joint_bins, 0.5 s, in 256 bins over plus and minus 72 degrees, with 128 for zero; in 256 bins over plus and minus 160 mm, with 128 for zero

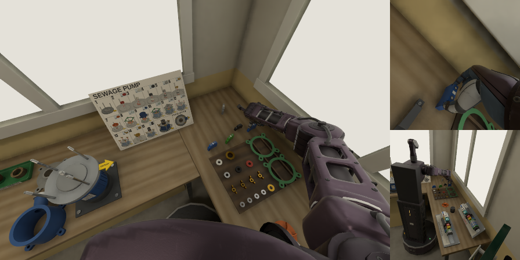R joints 67 30 -100 56 43 -64 104, 604 -282 44, 0 0 -100, 57 -82 0, 25, tips 13 12 104, 13 63 106, 6 36 60, -8 34 54, -18 33 48. Torso joints 718. Base. Camera 122 4 667, 56 5 -83, 8 -100 0

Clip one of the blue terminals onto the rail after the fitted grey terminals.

143 153 127 176 128 111 129 31 128 131 127 128 125 127 128 128 124 128 128 126 128 128 125 128 128 128 128
